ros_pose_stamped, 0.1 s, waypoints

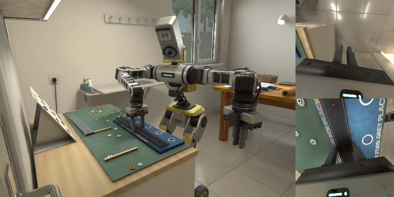R 451 69 845, 0 0 -100, -99 16 0, 47. L 435 590 931, 0 0 -100, 32 95 0, 14. Base. Camera 1041 791 1245, -66 -71 -25, -72 69 -4
right_pose: {position: {x: 0.4513, y: 0.0690, z: 0.8455}, orientation: {x: 0.647, y: -0.762, z: 0.001, w: 0.001}}
right_gripper: {position: 0.0472}
left_pose: {position: {x: 0.4345, y: 0.5900, z: 0.9310}, orientation: {x: 0.163, y: 0.987, z: -0.001, w: 0.000}}
left_gripper: {position: 0.0137}
base: {forward: 0.0000, left: 0.0000, turn_left: 0.000}

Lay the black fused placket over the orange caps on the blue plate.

right_pose: {position: {x: 0.4513, y: 0.0690, z: 0.8405}, orientation: {x: 0.647, y: -0.762, z: 0.001, w: 0.000}}
right_gripper: {position: 0.0372}
left_pose: {position: {x: 0.4350, y: 0.5898, z: 0.9312}, orientation: {x: 0.163, y: 0.987, z: -0.001, w: 0.001}}
base: {forward: -0.0001, left: -0.0001, turn_left: 0.000}
